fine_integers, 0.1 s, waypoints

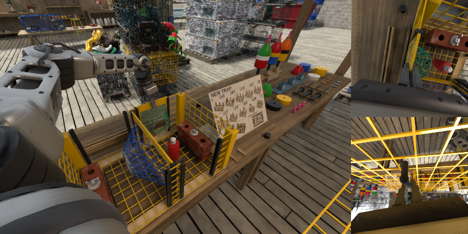R 337 -362 1077, 37 62 -69, -92 33 -19, 11. L 499 524 952, 18 -5 -98, -27 -96 0, 5. Base. Head 40 38. Camera 106 55 1350, 60 51 -62, 64 -77 0
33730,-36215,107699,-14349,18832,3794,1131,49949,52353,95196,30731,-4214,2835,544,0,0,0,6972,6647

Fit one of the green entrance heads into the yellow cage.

33639,-36279,107843,-14359,18775,3790,29,49941,52363,94394,30651,-4202,2948,3244,30,2,0,6951,6645
